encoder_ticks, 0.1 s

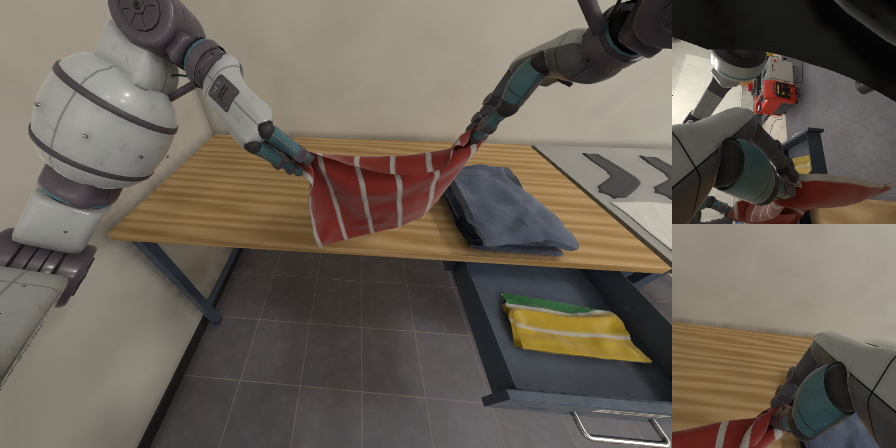R joints -8 117 55 125 77 -61 90, 683 -226 1158, 16 33 -93, 95 -30 5, 0, tips 20 43 154, 31 60 154, 6 64 156. L joints 89 43 -28 114 119 -93 -91, 596 109 1123, 35 -55 -76, 84 54 0, 0, tips 21 -51 154, 35 -63 155, 5 -63 155. Torso joints 377. Base. Head 5 45. Camera 235 7 1330, 70 6 -71, 9 -100 0
1957,3376,2675,3475,2920,1359,3071,0,20,43,154,31,60,154,6,64,156,3056,2538,1727,3349,3404,990,1017,0,21,-51,154,35,-63,155,5,-63,155,377,0,0,2048,2105,2560

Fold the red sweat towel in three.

1954,3379,2675,3464,2922,1370,3057,0,25,78,140,28,41,145,7,51,149,3056,2537,1726,3355,3397,999,1031,0,25,-84,140,29,-44,146,6,-54,150,377,0,0,2048,2105,2560
